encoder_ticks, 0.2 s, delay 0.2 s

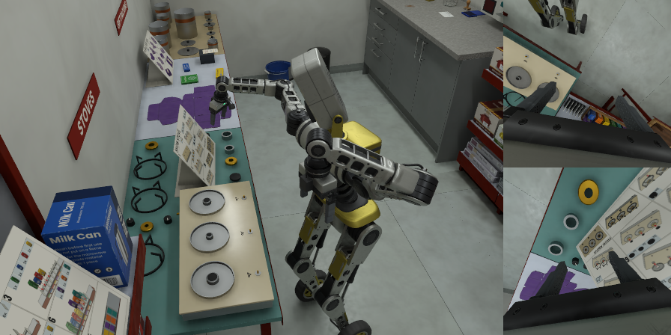R joints 93 114 -84 87 80 -86 34, 220 -696 224, 13 -22 -97, 88 48 0, 78. L joints 163 54 -125 94 -49 115 -143, 330 311 490, 0 0 -100, 0 100 0, 110. Torso joints 434. Base. Camera 832 1004 1285, -33 -72 -61, -89 46 -6
3108,3342,1088,3039,2958,1069,2440,78,3901,2660,630,3122,1494,3356,422,110,434,0,0,2048

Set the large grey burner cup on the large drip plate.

3101,3237,1069,2817,2901,1117,2520,78,3902,2657,631,3117,1496,3359,420,110,432,0,0,2048
